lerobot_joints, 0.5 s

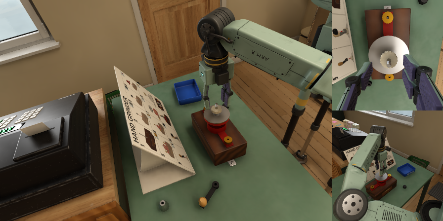R joints -43 119 65 103 56 104 32, 611 -130 205, 1 0 -100, -97 22 -1, 50. Torso joints 556. Base. Camera 915 273 672, -23 -69 -69, -87 46 -17
{"j1.pos": -43.0, "j2.pos": 119.0, "j3.pos": 65.0, "j4.pos": 103.4, "j5.pos": 55.5, "j6.pos": 104.3, "j7.pos": 31.5, "grip.pos": 42, "t1.pos": 556.3, "forward.pos": 0.0, "left.pos": 0.0, "turn_left.pos": 0.0}

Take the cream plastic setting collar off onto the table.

{"j1.pos": -41.9, "j2.pos": 114.6, "j3.pos": 65.2, "j4.pos": 106.6, "j5.pos": 58.3, "j6.pos": 104.1, "j7.pos": 26.9, "grip.pos": 42, "t1.pos": 556.1, "forward.pos": 0.0, "left.pos": 0.0, "turn_left.pos": 0.0}
